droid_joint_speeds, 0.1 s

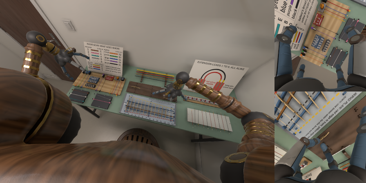R joints 55 62 -104 118 59 -92 63, 540 -171 876, -1 0 -100, 100 5 -1, 8, tips 0 -13 179, 146 0 157, 0 14 179, -144 0 160. L joints 95 59 -67 103 79 -104 70, 520 633 1062, 21 -27 -94, -37 -91 18, 195, tips 0 110 179, 110 0 179, 0 -110 179, -110 0 179. Torso joints 407. Base. Camera 100 19 1635, 48 13 -87, 25 -97 0

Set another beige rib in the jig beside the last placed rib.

[0.00, -0.01, 0.01, -0.01, 0.01, 0.01, 0.00, 0.96, 0.000, 0.000, 0.000, 0.000, 0.000, 0.000, 0.000, 0.000, 0.000, 0.000, 0.000, 0.000, 0.00, 0.00, 0.00, 0.00, 0.00, 0.00, 0.00, 0.00, 0.000, 0.000, 0.000, 0.000, 0.000, 0.000, 0.000, 0.000, 0.000, 0.000, 0.000, 0.000, 0.000, 0.000, 0.000, 0.00]
